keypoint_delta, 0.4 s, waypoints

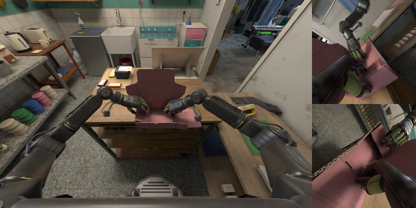R 120 546 414, 7 94 34, -100 9 -4, 14, tips 13 43 122, 23 54 119, 4 90 125, -13 91 122, -27 83 109. L -95 497 385, 25 96 15, -97 25 1, 42, tips 17 -18 125, 21 -73 125, 4 -76 125, -13 -70 121, -27 -73 109. Base. Head 0 48. Camera 564, 0 74 67, 100 0 0

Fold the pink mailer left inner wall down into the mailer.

R500520501491501496519500497t505521490i498489496m501507502r500500500l500501500 L510522500501491522472504522t497483497i500502500m500500500r500500500l500500500 B500500500
